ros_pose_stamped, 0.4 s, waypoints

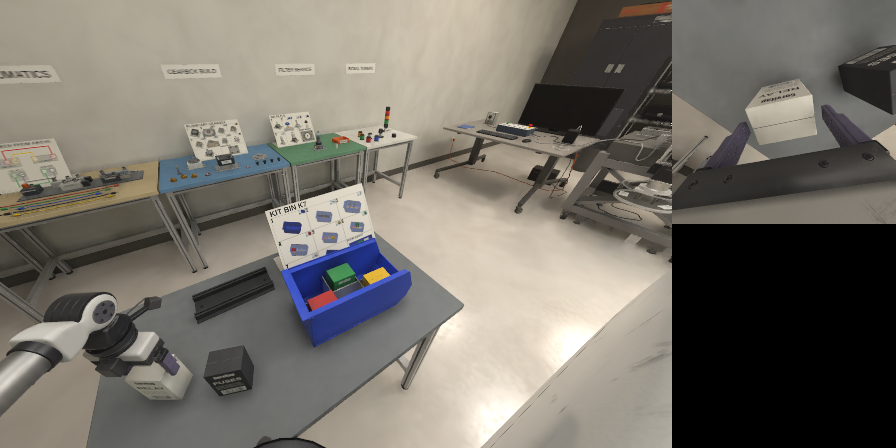R 640 232 119, 0 -1 -100, -47 -88 1, 100. Base. Head -28 36. Camera 247 -41 687, 71 -38 -59, -47 -88 0
pose: {position: {x: 0.6404, y: 0.2319, z: 0.1189}, orientation: {x: 0.970, y: -0.244, z: 0.001, w: 0.005}}
gripper: {position: 0.1003}
base: {forward: 0.0000, left: 0.0000, turn_left: 0.000}
head: {pan: -0.489, tilt: 0.629}

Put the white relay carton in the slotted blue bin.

pose: {position: {x: 0.6404, y: 0.2320, z: 0.1073}, orientation: {x: 0.970, y: -0.244, z: 0.001, w: 0.004}}
gripper: {position: 0.0763}
